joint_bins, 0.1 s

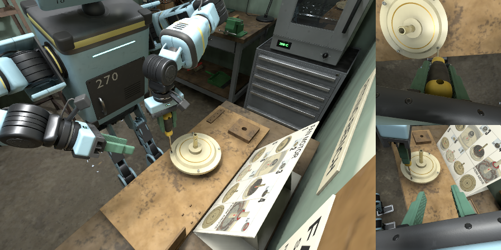R joints 137 71 -118 123 -61 38 -51, 447 -202 289, 34 70 -63, 93 -15 34, 46. L joints 128 7 -108 95 -69 75 68, 412 -28 215, 1 1 -100, -25 -97 -1, 32. Torso joints 485. Base. Camera 807 -335 694, -50 51 -69, 73 69 -2

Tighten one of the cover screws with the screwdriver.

127 128 128 128 128 127 127 108 123 129 132 126 126 132 85 1 129 128 128 128
